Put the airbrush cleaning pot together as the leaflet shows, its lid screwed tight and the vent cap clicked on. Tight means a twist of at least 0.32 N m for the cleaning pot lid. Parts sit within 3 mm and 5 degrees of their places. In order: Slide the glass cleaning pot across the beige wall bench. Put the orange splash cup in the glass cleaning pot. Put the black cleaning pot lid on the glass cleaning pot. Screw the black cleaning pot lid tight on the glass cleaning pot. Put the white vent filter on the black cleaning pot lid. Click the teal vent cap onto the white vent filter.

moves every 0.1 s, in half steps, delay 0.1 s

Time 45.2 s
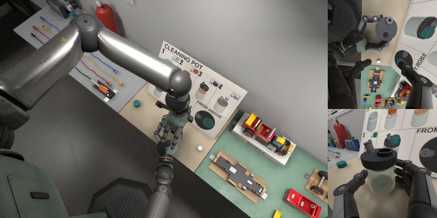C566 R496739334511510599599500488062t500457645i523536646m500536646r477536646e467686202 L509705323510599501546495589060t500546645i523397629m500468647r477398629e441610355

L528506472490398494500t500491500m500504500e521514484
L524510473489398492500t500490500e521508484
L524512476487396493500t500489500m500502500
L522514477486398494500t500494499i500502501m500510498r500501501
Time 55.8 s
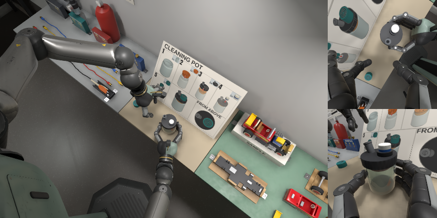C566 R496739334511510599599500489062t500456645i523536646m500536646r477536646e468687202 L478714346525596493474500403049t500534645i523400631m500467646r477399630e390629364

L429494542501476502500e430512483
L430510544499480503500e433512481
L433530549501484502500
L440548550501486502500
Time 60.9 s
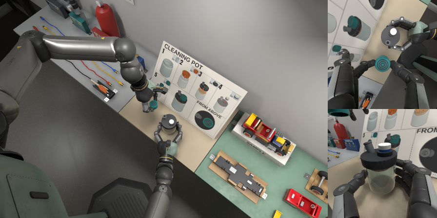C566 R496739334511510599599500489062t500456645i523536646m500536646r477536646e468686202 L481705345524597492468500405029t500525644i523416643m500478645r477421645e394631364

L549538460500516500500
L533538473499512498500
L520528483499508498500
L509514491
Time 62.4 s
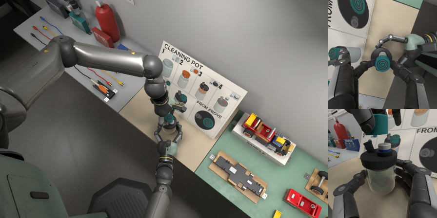C566 R496739334511510599599500489062t500456645i523536646m500536646r477536646e468687202 L497715334519598490454500411029t500525644i523416643m500478645r477421645e413634361

Rt500529494m500485498r500485498 L514518488505500504500
L510518490505500509500e541500487
L507514492507500512500e548490488
L503512494e534492491
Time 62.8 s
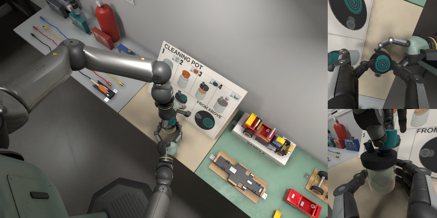C566 R496739334512510599599500488062t500456645i523536646m500536647r477536647e467686202 L499719333514599493454500411029t500525644i523416643m500478645r477421645e420635358

L500510496e514494497
L495506498
L494502501498500496500
L495502503497500495500
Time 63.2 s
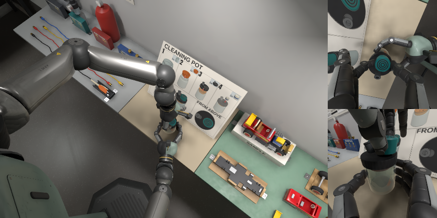C566 R496739334512510599599500488062t500456645i523536646m500536647r477536647e467686202 L499721332512599494454500411029t500525644i523416643m500478645r477421645e423634357

L497502504496500493500
L496502500495500491500
L495502496495500491500
L497500495497500490500
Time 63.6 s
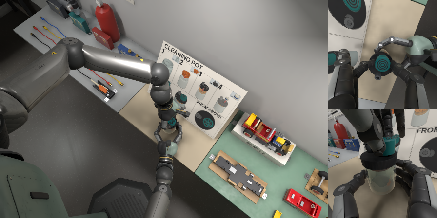C566 R496739334511510599599500489062t500456645i523536646m500536647r477536647e468686202 L499722333517598491454500411029t500525644i523416643m500478645r477421645e419635359

L499502498498500492500e478512501
L499502498
L499500498499500498500
hold
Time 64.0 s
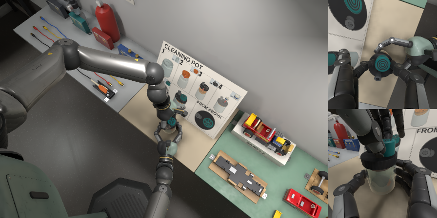C566 R496739334511510599599500488062t500456645i523536646m500536647r477536647e468686202 L499723333521597490454501411029t500525644i523416643m500478645r477421645e414636359

hold
L499504498
L498510496
L498512496
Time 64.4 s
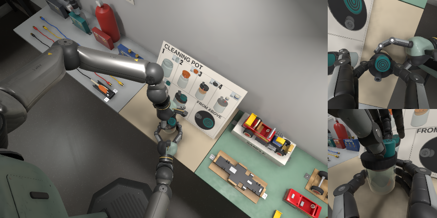C566 R496739334511510599599500489062t500456645i523536646m500536647r477536647e468686202 L499723333522597489454501411029t500525644i523416643m500478645r477421645e414636359

L498516496
hold
hold
L499506498
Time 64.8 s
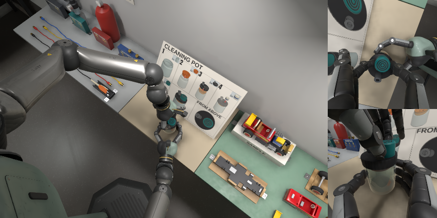C566 R496739334511510599599500488062t500457645i523536646m500536647r477536647e468686203 L499724333522597489454501411029t500525644i523416643m500478645r477421645e414637359

L498500496
L498496496
L498492496
hold
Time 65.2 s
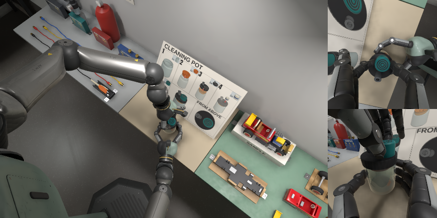C566 R496739334511510599599500489062t500457645i523536646m500536647r477536647e468686202 L499723333522597489454501411029t500525644i523416643m500478645r477421645e414637359

hold
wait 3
Rt500515498i500492499m500492499r500492499 Lt500487496i500497498m500520493
Rt500501500i500499500m500499500r500499500 L499498498498498501500t500499500i500499500m500501500
Rt500499500i500501500m500501500r500501500 Lt500501500m500499500
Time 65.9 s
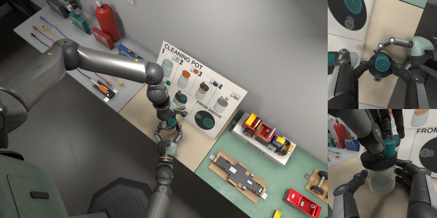C566 R496739334511510599599500488062t500456645i523536646m500536647r477536647e467686202 L499723333522597490454501411030t500525644i523416643m500477646r477421645e414637359

L498498496500500500500
Rt500499500i500501500m500501500r500501500 Lt500501500
Ri500501500m500501500r500501500 L499500498m500500499r500498499
Rt500496500i500505500m500505500r500506500 Lt500505500i500496497m500495500r500494497
Rt500492500i500511500m500512500r500512500 L498496496t500510500i500489493m500490500r500486492
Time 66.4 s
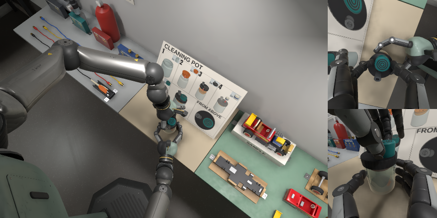C566 R496739334511510599599500488067t500454645i523538647m500538647r477538647e468686202 L499723333522597489454500411034t500527644i523416643m500475646r477421645e414637359

Rt500489500i500513500m500514500r500513500 L493478499t500510500r500486492
R499496494t500492500m500510500 L489458506499500498500t500506500i500489492m500494500r500487491
R498494479t500497500 L481446519496500493500i500491493r500489491
R495494460t500501500 L469444535493500486500i500492494r500491493
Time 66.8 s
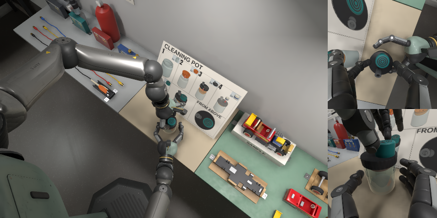C566 R496739334511510599599500489087t500445645i523550647m500550647r477550647e467686202 L498719334522597489454500411051t500535645i523406636m500466646r477407637e412635360

R494492442 L460442553488500477500m500500501
R494488433497500499500i500501500 L457448564485500472500i500497497
R501484429489500501500 L461454564485500472500r500499499
R510482429483498502500 L467460554487500475500
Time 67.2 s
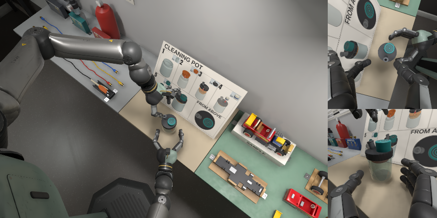C566 R495738323512511599599500488088t500446645i523551647m500551647r477551647e464689190 L490707344536591481454500411053t500536645i523400631m500465647r477398629e392628365

R521480432474500502500 L479470536491500482500i500496497
R525476437470500503500 L486480525495500487500
R520476449472500503500 L492490511496500493500i500497497r500498498
R517482459477500503500e519496463 Li500499499
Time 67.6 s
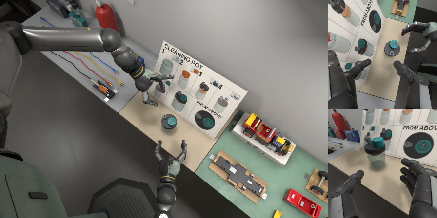C566 R498734309511530595599500489088t500446645i523552647m500551647r477551647e463689173 L485700354549584475454500411052t500536645i523398630m500466647r477399631e378623365

R511486469483500502500
R510490476488500499500
hold
R500496496498500501500 L499498498
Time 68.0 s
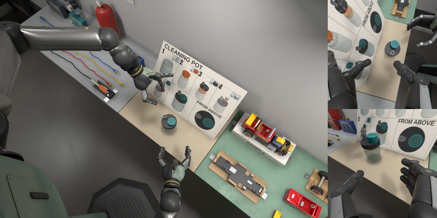C566 R501732302511543590599499488088t500446645i523552647m500551647r477551647e466688166 L485700354550583474454500411052t500536645i523397629m500466647r477399631e377622364

R499498498
hold
hold
hold
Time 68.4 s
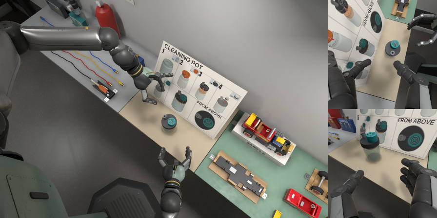C566 R501731302511544589599500488088t500446645i523552647m500551647r477551647e466688166 L485700355550583474454500411052t500536645i523397629m500466647r477399631e377622364

hold
hold
hold
hold
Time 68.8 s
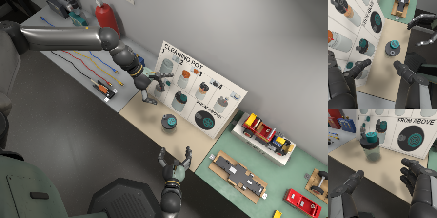C566 R502731302511544589599500488088t500446645i523552647m500551647r477551647e466688166 L485700354550583474454500411052t500536645i523397629m500466647r477399631e377622364

hold
hold
hold
hold
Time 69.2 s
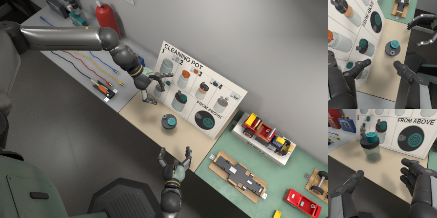C566 R501731302511544589599500488088t500446645i523552647m500551647r477551647e466688166 L485700354550583474454500411052t500536645i523397629m500466647r477399631e377622364

done
